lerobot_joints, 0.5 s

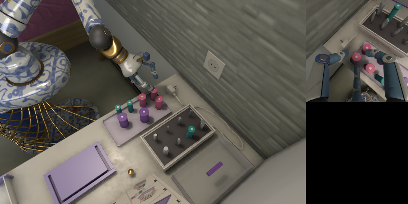R joints -44 59 -79 120 110 44 48, 591 -159 114, 61 -26 -75, -68 -65 -34, 48, tips 0 -32 146, 28 16 146, -27 16 146. Torso joints 448. Base. Camera 543 -632 749, 6 52 -85, 99 -13 0
{"j1.pos": -43.6, "j2.pos": 58.6, "j3.pos": -79.2, "j4.pos": 120.2, "j5.pos": 110.0, "j6.pos": 43.6, "j7.pos": 48.1, "grip.pos": 33, "thumb_x.pos": 0.0, "thumb_y.pos": -31.5, "thumb_z.pos": 146.3, "index_x.pos": 27.7, "index_y.pos": 15.8, "index_z.pos": 146.3, "middle_x.pos": -27.5, "middle_y.pos": 16.1, "middle_z.pos": 146.5, "t1.pos": 447.9, "forward.pos": 0.0, "left.pos": 0.0, "turn_left.pos": 0.0}

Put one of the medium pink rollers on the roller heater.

{"j1.pos": -42.8, "j2.pos": 60.2, "j3.pos": -77.3, "j4.pos": 120.6, "j5.pos": 113.8, "j6.pos": 43.6, "j7.pos": 45.7, "grip.pos": 34, "thumb_x.pos": 0.0, "thumb_y.pos": -31.7, "thumb_z.pos": 146.2, "index_x.pos": 27.9, "index_y.pos": 15.7, "index_z.pos": 146.1, "middle_x.pos": -27.2, "middle_y.pos": 15.6, "middle_z.pos": 146.4, "t1.pos": 447.8, "forward.pos": 0.0, "left.pos": -0.2, "turn_left.pos": 0.0}
